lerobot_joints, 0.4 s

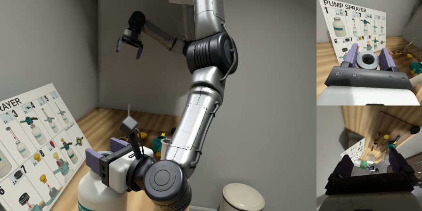R joints -22 14 -1 140 34 -100 -90, 262 -196 375, 16 39 -91, -92 -27 -28, 94. L joints -12 17 48 47 108 -99 56, 229 488 205, 78 -62 0, -62 -78 4, 56. Torso joints 707. Base. Camera 134 919 450, -3 -96 -29, -100 1 8
{"right_j1.pos": -21.8, "right_j2.pos": 13.7, "right_j3.pos": -1.3, "right_j4.pos": 139.6, "right_j5.pos": 34.3, "right_j6.pos": -100.5, "right_j7.pos": -90.2, "right_grip.pos": 100, "left_j1.pos": -11.5, "left_j2.pos": 17.3, "left_j3.pos": 48.4, "left_j4.pos": 46.8, "left_j5.pos": 108.2, "left_j6.pos": -98.8, "left_j7.pos": 56.4, "left_grip.pos": 59, "t1.pos": 707.0, "forward.pos": 0.0, "left.pos": 0.0, "turn_left.pos": 0.0}

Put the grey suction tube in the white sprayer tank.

{"right_j1.pos": -21.8, "right_j2.pos": 13.7, "right_j3.pos": -1.3, "right_j4.pos": 139.6, "right_j5.pos": 34.3, "right_j6.pos": -100.5, "right_j7.pos": -90.2, "right_grip.pos": 100, "left_j1.pos": -11.2, "left_j2.pos": 17.7, "left_j3.pos": 48.3, "left_j4.pos": 45.6, "left_j5.pos": 108.0, "left_j6.pos": -98.9, "left_j7.pos": 55.6, "left_grip.pos": 75, "t1.pos": 707.0, "forward.pos": 0.1, "left.pos": -0.1, "turn_left.pos": 0.0}
